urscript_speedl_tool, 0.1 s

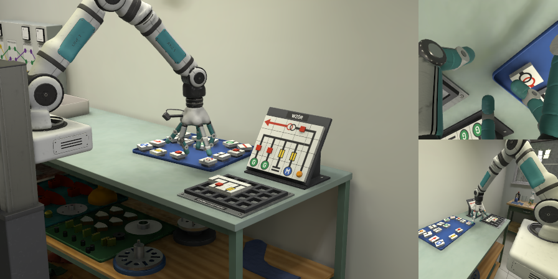R -53 619 2088, 1 100 0, 74 -1 68, 61, tips 0 -39 147, 109 -35 133, 23 31 147, -23 31 147, -110 -35 132. Base. Camera 1574, 0 27 96, 100 1 0

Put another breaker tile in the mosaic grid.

speedl(in_tool([0.229, 0.086, 0.003, 0.05, 0.00, 0.10]), a=5)
rq_move(157)
set_thumb([0.000, 0.000, 0.000])
set_index([0.000, 0.000, 0.000])
set_middle([0.000, 0.000, 0.000])
set_ring([0.000, 0.000, 0.000])
set_little([0.000, 0.000, 0.000])
set_base([0.000, 0.000, 0.00])
